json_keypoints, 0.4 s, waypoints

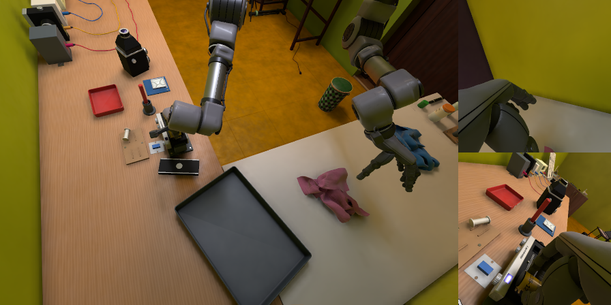R 454 -360 86, 1 0 -100, -85 -52 0, 20, tips 15 27 124, 22 62 126, 5 63 125, -12 42 56, -28 39 51. L 583 275 210, 49 10 -87, -16 -97 -20, 96, tips 15 12 123, 26 -105 124, 5 -106 125, -16 -106 122, -40 -102 103. Base. Camera 845 -187 694, -49 4 -87, -12 99 11
{"right": {"points": [452.9, -359.7, 206.3, 470.8, -349.6, 86.4, 436.6, -370.6, 86.2], "thumb": [14.9, 27.5, 124.1], "index": [21.8, 62.2, 125.6], "middle": [5.0, 62.9, 124.9], "ring": [-11.7, 42.2, 55.7], "little": [-27.6, 39.4, 51.0]}, "left": {"points": [524.5, 263.8, 313.6, 573.8, 219.4, 198.0, 592.2, 331.6, 221.0], "thumb": [15.0, 12.0, 123.1], "index": [25.9, -105.4, 124.4], "middle": [5.0, -106.2, 125.3], "ring": [-16.1, -106.4, 121.7], "little": [-39.7, -102.0, 103.2]}, "base": [0.0, 0.0, 0.000]}

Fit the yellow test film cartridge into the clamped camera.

{"right": {"points": [452.8, -358.8, 205.5, 463.7, -352.1, 85.5, 441.8, -365.0, 85.5], "thumb": [15.8, 39.8, 120.8], "index": [20.9, 54.9, 123.5], "middle": [5.0, 58.6, 122.8], "ring": [-11.6, 42.3, 55.6], "little": [-27.3, 39.5, 50.9]}, "left": {"points": [524.6, 263.7, 313.7, 573.9, 219.2, 198.1, 592.3, 331.5, 221.0]}, "base": [-0.1, -0.2, 0.000]}
